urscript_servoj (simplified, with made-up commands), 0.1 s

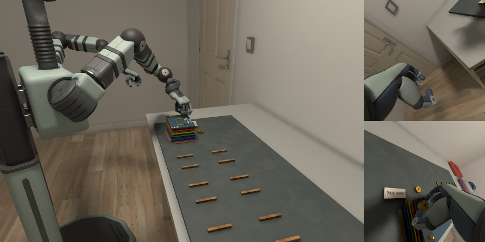R joints 127 -11 33 81 73 -33 59, 530 -147 82, 1 0 -100, 19 -98 0, 17, tips 14 18 91, 14 61 92, 5 35 59, -8 34 53. L joints 149 56 37 117 49 0 -44, 501 279 136, 0 0 -100, -99 17 -1, 15, tips 14 -20 91, 14 -59 92, 5 -36 62, -8 -34 55. Torso joints 629. Base. Camera -69 -931 469, 55 74 -39, 79 -61 -2
right: servoj([2.2234, -0.1993, 0.5783, 1.4185, 1.2768, -0.5676, 1.0288])
right: rq_move(200)
right: set_thumb([0.014, 0.018, 0.091])
right: set_index([0.014, 0.061, 0.092])
right: set_middle([0.005, 0.035, 0.059])
right: set_ring([-0.008, 0.034, 0.053])
left: servoj([2.5930, 0.9761, 0.6527, 2.0374, 0.8571, 0.0048, -0.7681])
left: rq_move(206)
left: set_thumb([0.014, -0.020, 0.091])
left: set_index([0.014, -0.059, 0.092])
left: set_middle([0.005, -0.036, 0.062])
left: set_ring([-0.008, -0.034, 0.055])
set_torso([0.629])
set_base([0.000, 0.000, 0.0000])

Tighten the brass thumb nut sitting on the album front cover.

right: rq_move(199)
right: set_index([0.013, 0.061, 0.092])
right: set_middle([0.005, 0.037, 0.062])
right: set_ring([-0.008, 0.034, 0.055])
set_base([0.000, 0.000, 0.0002])
